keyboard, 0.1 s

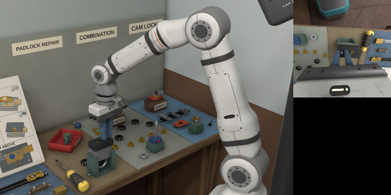R -114 659 1158, 0 100 -1, -65 0 -76, 15. Base. Camera 792, 1 41 91, 100 -3 0

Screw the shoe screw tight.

-
